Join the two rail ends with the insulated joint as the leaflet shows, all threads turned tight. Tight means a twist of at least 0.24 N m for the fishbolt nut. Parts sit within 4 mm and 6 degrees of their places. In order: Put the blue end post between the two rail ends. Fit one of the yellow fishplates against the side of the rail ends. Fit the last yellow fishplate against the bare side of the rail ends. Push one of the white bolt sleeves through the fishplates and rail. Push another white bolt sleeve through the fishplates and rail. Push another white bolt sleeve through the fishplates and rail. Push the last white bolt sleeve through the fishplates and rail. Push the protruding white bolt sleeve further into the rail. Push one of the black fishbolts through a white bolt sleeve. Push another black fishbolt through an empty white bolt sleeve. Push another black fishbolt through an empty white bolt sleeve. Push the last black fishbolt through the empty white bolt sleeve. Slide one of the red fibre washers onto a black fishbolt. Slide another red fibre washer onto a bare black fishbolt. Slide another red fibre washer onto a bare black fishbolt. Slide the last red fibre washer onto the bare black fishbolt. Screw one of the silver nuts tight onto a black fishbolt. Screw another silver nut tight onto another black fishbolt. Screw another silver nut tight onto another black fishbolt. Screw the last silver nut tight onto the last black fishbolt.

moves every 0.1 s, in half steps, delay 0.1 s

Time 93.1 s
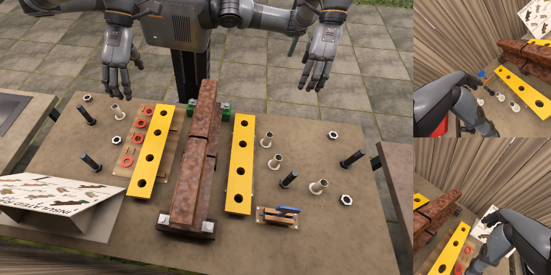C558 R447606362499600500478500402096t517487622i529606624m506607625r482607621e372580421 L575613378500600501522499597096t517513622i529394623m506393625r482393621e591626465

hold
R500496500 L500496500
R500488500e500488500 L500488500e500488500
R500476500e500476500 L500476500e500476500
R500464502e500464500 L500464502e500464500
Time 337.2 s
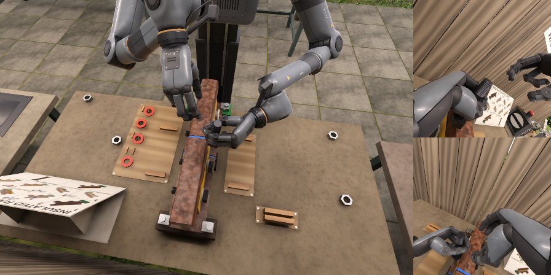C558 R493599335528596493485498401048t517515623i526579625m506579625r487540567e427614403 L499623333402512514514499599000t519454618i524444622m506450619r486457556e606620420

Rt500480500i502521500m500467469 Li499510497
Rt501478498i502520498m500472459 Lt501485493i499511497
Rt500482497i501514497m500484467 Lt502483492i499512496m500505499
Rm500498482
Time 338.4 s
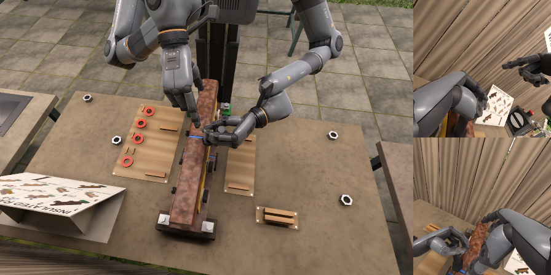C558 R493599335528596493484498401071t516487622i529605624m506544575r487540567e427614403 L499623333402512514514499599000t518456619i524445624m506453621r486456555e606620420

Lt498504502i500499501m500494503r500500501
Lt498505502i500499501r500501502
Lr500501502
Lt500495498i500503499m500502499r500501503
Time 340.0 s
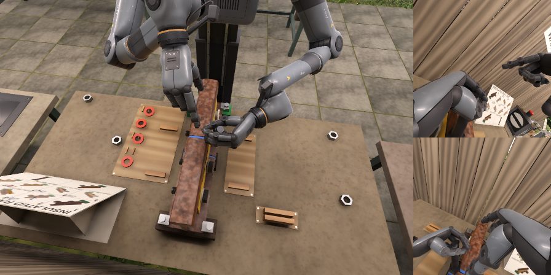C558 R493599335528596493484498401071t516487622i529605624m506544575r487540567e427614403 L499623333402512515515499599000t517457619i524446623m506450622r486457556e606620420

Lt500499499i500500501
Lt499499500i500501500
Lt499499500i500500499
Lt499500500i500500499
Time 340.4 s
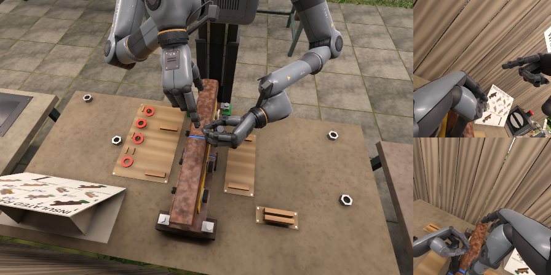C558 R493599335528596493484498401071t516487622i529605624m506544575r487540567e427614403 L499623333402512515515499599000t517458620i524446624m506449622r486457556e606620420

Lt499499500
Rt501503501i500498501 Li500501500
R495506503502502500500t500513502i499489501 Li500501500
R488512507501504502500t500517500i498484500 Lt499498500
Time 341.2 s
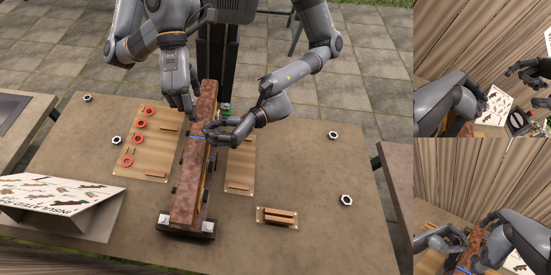C558 R491601336527596493483498402040t517508618i527586621m506544575r487540567e426614404 L499623333402512515515499599000t516458620i524446624m506449622r486457556e606620420

Rt500503499i500497500m500500499 L500500500t499504501r500501502
Rt500500499i500499498 Lt498508503i500499501m500498502r500503511
Lt499503502i500502501m500502501
Li500503501m500502501r500501508
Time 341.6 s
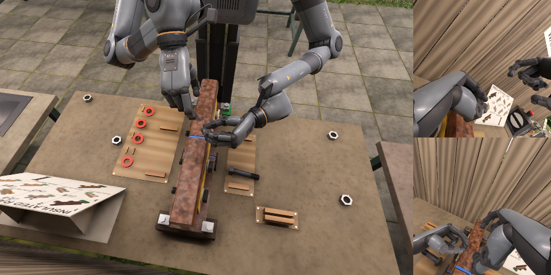C558 R491601336527596493483498402036t517510615i527582617m506544574r487540567e426614404 L499623333402512515515499599001t515463622i524444625m506447624r487460562e606620420

Rm500500501 Lt501497501i500504500
R500502502 L502500500t501503500i501495499m500493500
R493508504500496500500 L508502502498502493500t501509500i501488499m500487500
R482518508501490502500 L518506503494502482500t501515500i501485501m500482500
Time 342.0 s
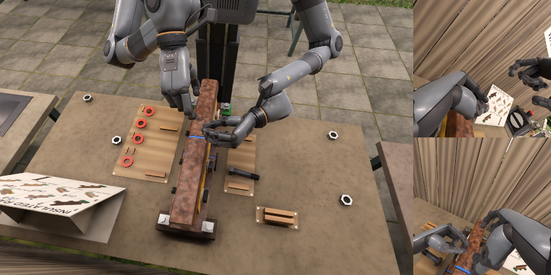C558 R491601336527596494483498401038t517509614i527583615m506544575r487540567e426614404 L499623333402512515515499599001t516463623i524446625m506446624r487460567e606620420

R467534514501482502500 L533510506489504468500t501517500i501484500m500482500
R453548521501476502500 L547514510487508455500t501515500i501484500m500484500
R440562526503470505500 L559520513483510444500
R434570531502466507500 L563526514479512437500t500505500
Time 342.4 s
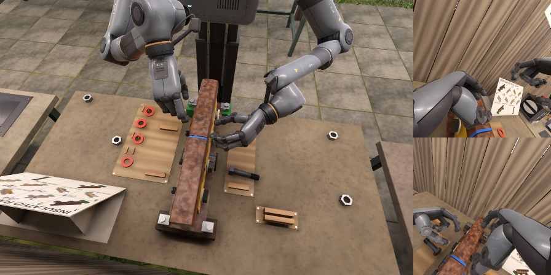C558 R481611340525597500501499400038t517509614i527583615m506544575r487540567e417619417 L509628335412545517520503598043t517483623i526424625m506423624r487460567e614612420

R433574535503464505500 L561532513478516434500
R435576537505464505500 L556536514475522436500
R436574539504464507500 L550542513475526438500
R440574542502466507500 L544546513472532439500
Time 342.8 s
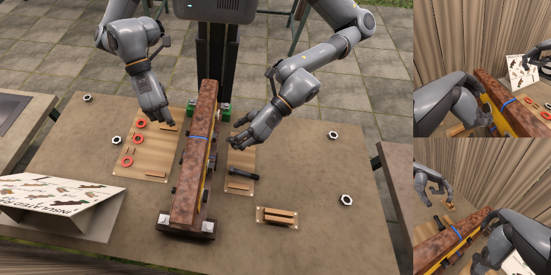C558 R469626347520598507524502403038t517509614i527583615m506544575r487540567e408620431 L521636338440579516535507593047t517485623i526421625m506421624r487460567e621602418

R443574547503468505500 L540552514472538441500
R443576552503468505500 L534556513473544446500
R447574555505470505500 L531558510475552454500
R450574557505470505500 L527558509476562463500
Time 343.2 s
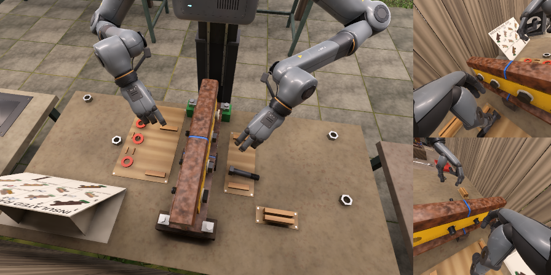C558 R455644360513598514549506413038t517509614i527583615m506544575r487540567e399617452 L532649340486599507568505573047t517485623i526421625m506421624r487460567e624592412

R454574558503472505500 L521556507482572475500
R455574563503472505500 L516554502489580485500
R458572566503474505500 L513550499496584493500
R460572566503474505500 L507546498499586498500
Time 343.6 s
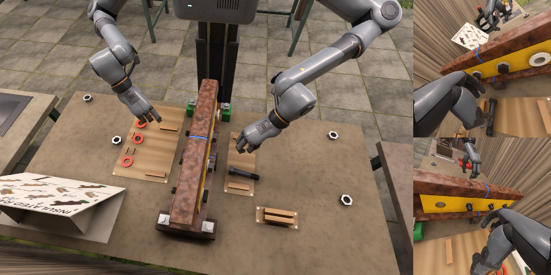C558 R445660373507598518565509425038t517509614i527583615m506544575r487540567e396612466 L537661341501600500597499525047t517485623i526421625m506421624r487460567e622587403

R460572566503474505500 L499542496500586500500
R460570568503476505500 L496538493501588502500
R460572568503476505500 L494536490502588500500
R462570567503476505500 L490534489500588500500
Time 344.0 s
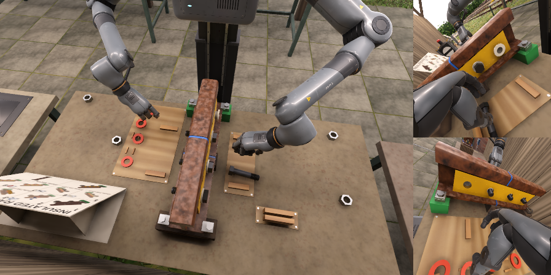C558 R436675388500598520578513438038t517509614i527583615m506544575r487540567e395606475 L536670340500600500592500462047t517485623i526421625m506421624r487460567e611594391

R466564561503478503500 L487532486500588500500
R470554552501480502500 L486532484500586498500
R478538536501486502500 L482530481499584498500
R488522524501492502500 L480526481499582498500
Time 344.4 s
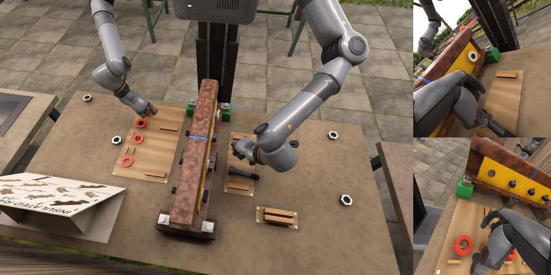C558 R430686399496598521585515450038t517509614i527583615m506544575r487540567e394604479 L534676337500600501558501418047t517485623i526421625m506421624r487460567e597598381

R493508511 L478524480499582496500
L478522480499578496500
L478518482499570496500
L480516482499562496500
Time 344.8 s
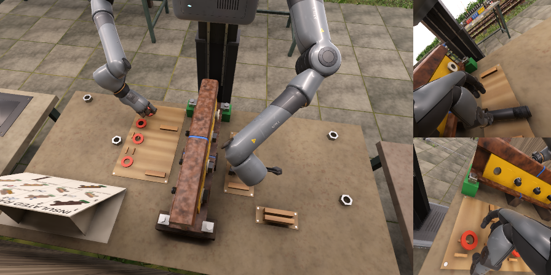C558 R429688401495598521586515452038t517509614i527583615m506544575r487540567e394603480 L529681333501600501503501400047t517485623i526421625m506421624r487460567e576599372

L485512488499544498500
L489506493499526498500
R502500500 L497502495498512500500
L500502498498504500500
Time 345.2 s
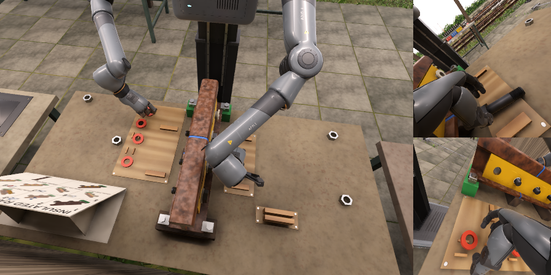C558 R429688401495598521586516451038t517509614i527583615m506544575r487540567e394603480 L526683330503600500474501403047t517485623i526421625m506421624r487460567e564599370

hold
L500500502
hold
hold
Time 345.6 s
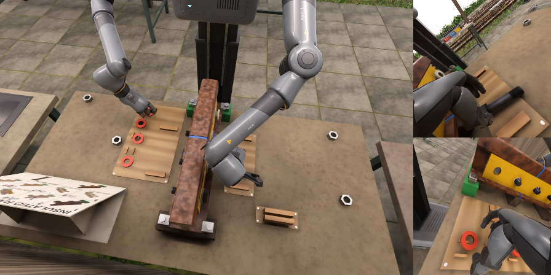C558 R429688401495598521586516451038t517509614i527583615m506544575r487540567e394603480 L526683330503600499474500404047t517485623i526421625m506421624r487460567e563599370

hold
hold
R500500498
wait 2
L502502499t500499500
L511508497t500494500i500505500m500505500
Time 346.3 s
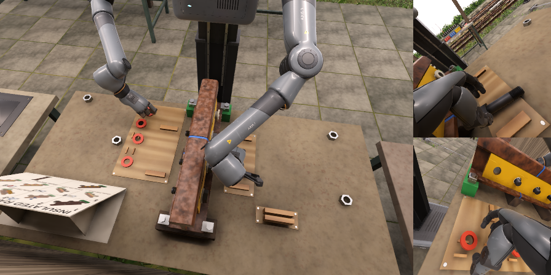C558 R429688401495598521586516451038t517509614i527583615m506544575r487540567e394603480 L526683330503600499474500404047t517485623i526421625m506421624r487460567e564599370

L522516495
L528532495
L528542495t500496500i500505500m500505500
L517542496t500497500i500505500m500505500
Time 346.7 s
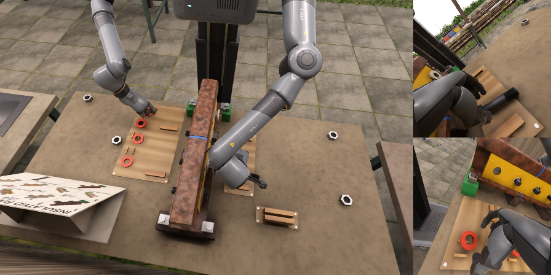C558 R429688401495598521586515451038t517509614i527583615m506544575r487540567e394603480 L530687329503600499474500403038t517480623i526426625m506426624r487460567e563600371

L507532498t500497500i500505500
L500518498500502500500t500496500i500505500m500505500
Lt500496500i500505500m500505500
Lt500496500i500505500m500505500
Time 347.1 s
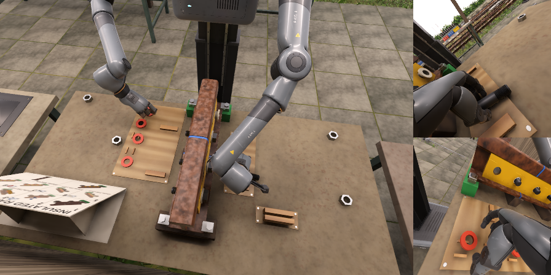C558 R429688401495598521586515451038t517509614i527583615m506544575r487540567e394603480 L533694329503600500473501404027t517476624i525432625m506432624r487460567e557602372

L502500500t500496500i500505500m500505500
Lt500501500i500505500m500505500
Lt500501500i500501500m500505500
Lt501493498i500503499m500502499r500500499
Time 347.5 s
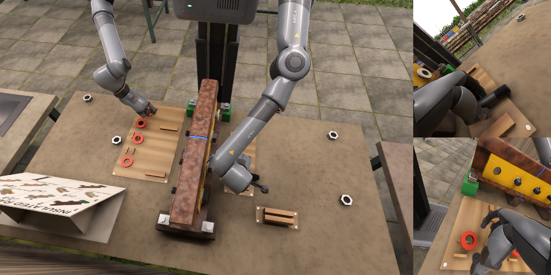C558 R429688401495598521586516451038t517509614i527583615m506544575r487540567e394603480 L533694329503600500473500404021t517475624i525437625m506437625r487460567e558602372

Lt502479494i499508497m500506496r500500497
Lt503469489i499514495m500512494
Lt504468488i499515495m500513494r500500497
Li499516494m500514493r500500497
L500496502r500500497
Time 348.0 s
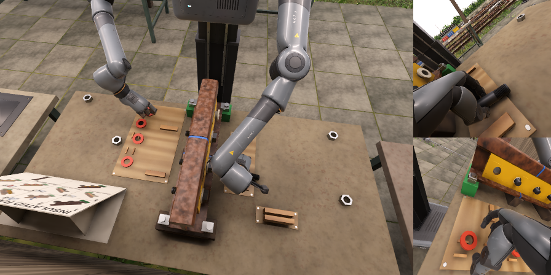C558 R429688400495598522586516451038t517509614i527583615m506544575r487540567e394603480 L533694329503600500473500404017t517471623i525437624m506438624r487460564e558602372

L500494502r500500497
R500500500 L500488500r500500497
L500474498e525486492
L500462500r500499497e536480489
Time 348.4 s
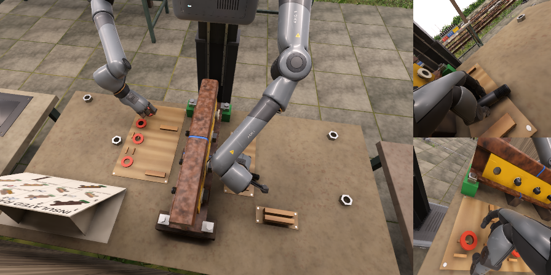C558 R429688400495598522586516451038t517509614i527583615m506544575r487540567e394603479 L533693329503600500473500404017t517471623i525437625m506438624r487460560e559602372

L500454500
L500458502
L500472500
Lr500499499
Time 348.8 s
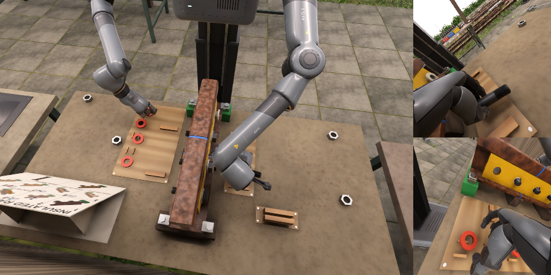C558 R429688400495598522586516451038t517509614i527583615m506544575r487540567e394603479 L533685329503600499473500404017t517471623i525437624m506438624r487459557e566598370

hold
hold
hold
L500494506500490500500
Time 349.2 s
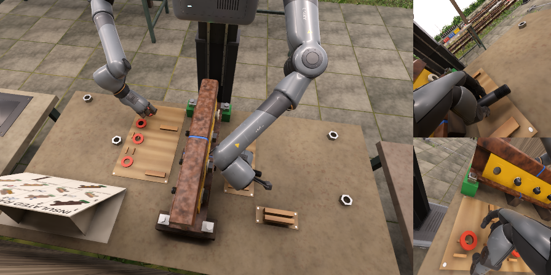C558 R429688400495598522586516451038t517509614i527583615m506544575r487540567e394603479 L533684329503600500473501404017t517471623i525437625m506438624r487458557e566598370

L503488511500480500500
L508482518500464500500
L510478525498448500500
L511474530500436498500
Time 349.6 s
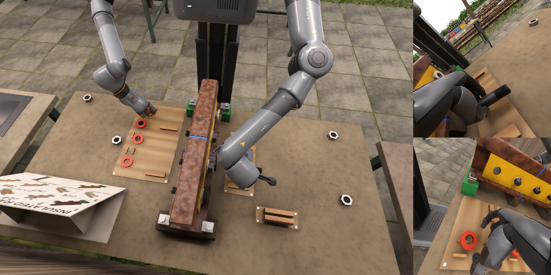C558 R429688400495598522586515451038t517509614i527583615m506544575r487540567e394603479 L534682331503600500493500400017t517471623i525437624m506438624r487458556e576598372

L512470534500432498500e580498525
L512470534500430498500e585492532
L510472535502430500500e585492540
L508476535502430500500e583492546
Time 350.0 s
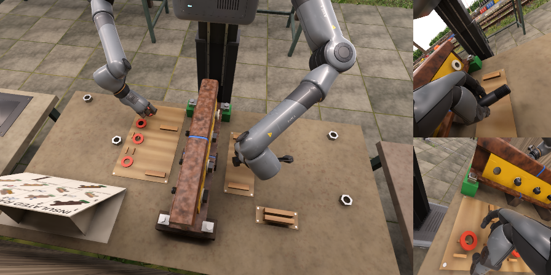C558 R429688400495597522586516451038t517509614i527583615m506544575r487540567e394603479 L536678337505600502536500407017t517471623i525437625m506438624r487458556e589598376

L508478535502430500500e580490551
L508478535502430499500e576484557
L508478535502430499500e572480560
L507480537502430500500e569476561
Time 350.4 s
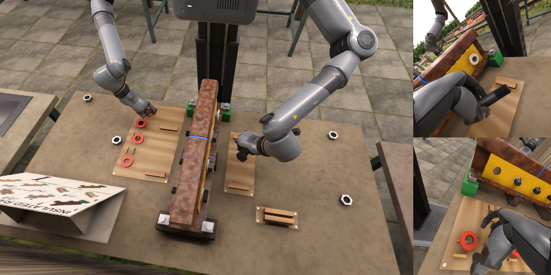C558 R429688400495597522586516451038t517509614i527583615m506544575r487540567e394603479 L537673345504600505577500437017t517471623i525437624m506438624r487458556e606596387

L505482536502428500500e565470562
L505486536502428500500e556466562
L504486534502430500500e549462560
L503488536502430500500e543462558
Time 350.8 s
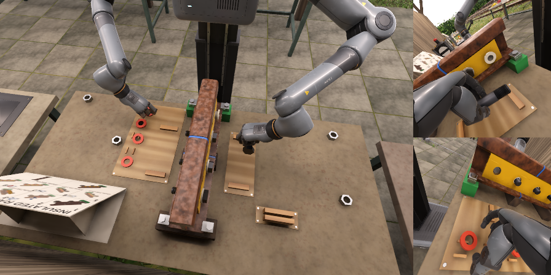C558 R429688400495597522586516451038t517509614i527583615m506544575r487540567e394603479 L539670352501600508599500485017t517471623i525437624m506438624r487458556e619590400

L503490538502430500500
L501492537501430502500
L498492539501430502500
L496494540501432502500e511542594
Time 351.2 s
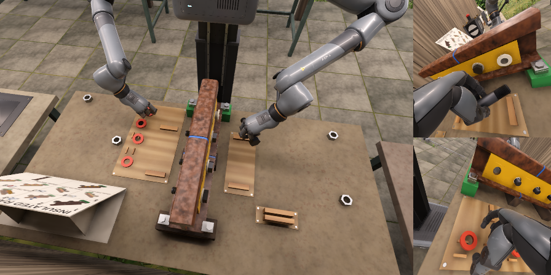C558 R429688400495598522586516451038t517509614i527583615m506544575r487540567e394603479 L539668360497600509593500536017t517471623i525437624m506438624r487458556e627583413

L494494540501430502500
L497498536501428502500
L499500537500428502500
L499500535500432500500
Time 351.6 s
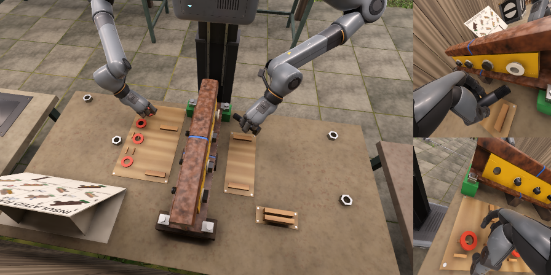C558 R429688401495598522586516451038t517509614i527583615m506544575r487540567e394603479 L538667368490599508564500577017t517471623i525437624m506438624r487458556e627595435

L498500532500436500500
L491504529500448500500
L481508524502462500500
L476508514502478500500
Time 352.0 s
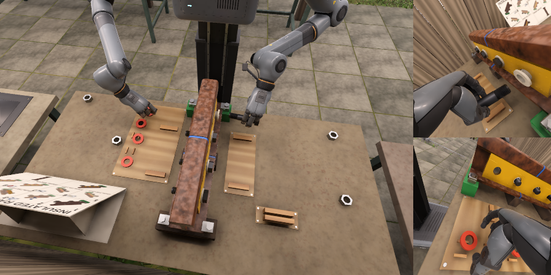C558 R429688401495598521586516451038t517509614i527583615m506544575r487540567e394603479 L537667375487599502524501597017t517471623i525437624m506438624r487458556e615610459

L473506508
L483504504500498498500
hold
hold
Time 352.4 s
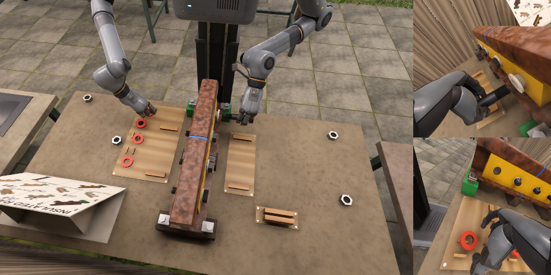C558 R429688400495598521586516451038t517509614i527583615m506544575r487540567e394603479 L532669377487599502514500599017t517471623i525437624m506438624r487458556e607616462

hold
L490498499501502504500
L480498499500504506500
L475498502
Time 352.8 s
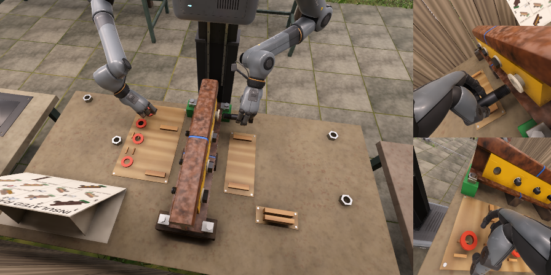C558 R429688401494598521586516451038t517509614i527583615m506544575r487540567e394603479 L531669377486599502515500599017t517471623i525437624m506438624r487458556e607617462

L476498504
L481498503
L485496502
hold
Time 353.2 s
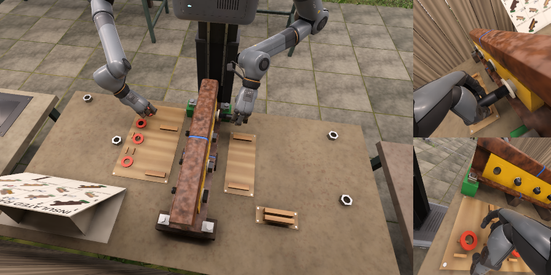C558 R429688401495598521586516451038t517509614i527583615m506544575r487540567e394603479 L526669378484599502516500599017t517471623i525437624m506438624r487458556e604619461

hold
hold
L493496502
L485496502
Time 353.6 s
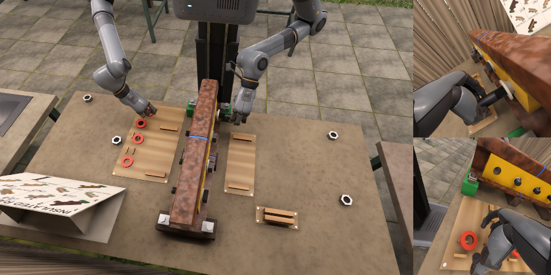C558 R429688400494598521586516451038t517509614i527583615m506544575r487540567e394603479 L525669378484599502516500599017t517471623i525437624m506438624r487458556e603620461

L476498504
L472498505
L469498507
L470496505
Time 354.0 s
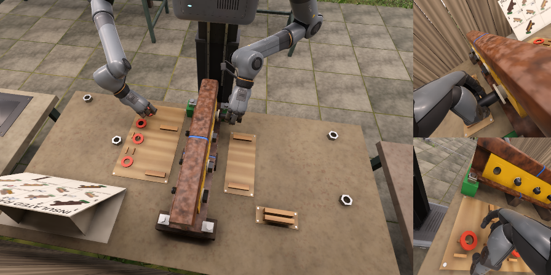C558 R429688400495598521586516451038t517509614i527583615m506544575r487540567e394603479 L519669379484599502516500599017t517471623i525437624m506438624r487458556e599623460

L474496504
L483498504
L491498504
hold
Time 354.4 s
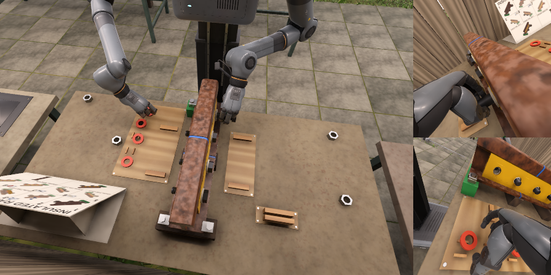C558 R429688400495598521586516451038t517509614i527583615m506544575r487540567e394603479 L515669379484599502516500599017t517471623i525437624m506438624r487458556e596625460

hold
hold
L500500500t502485495i499509497m500507497
Lt500499500i500501500m500501500e506500491
Lt500501500i500499500m500499500
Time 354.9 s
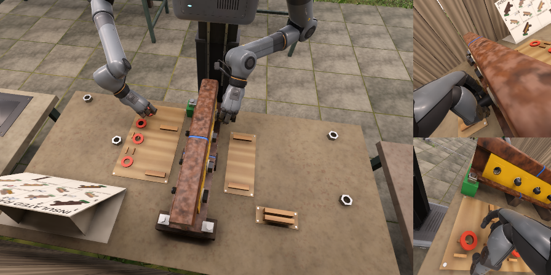C558 R429688401495598521586515451038t517509614i527583615m506544575r487540567e394603479 L515669379484599502516500599018t516472623i525437625m506437624r487458556e597625459

Lt500501500i500498500m500499500
Lt500501500i500498500m500498500
Lt500502500i500497500m500498500
Lt501506500i501493500m500492500r500501504
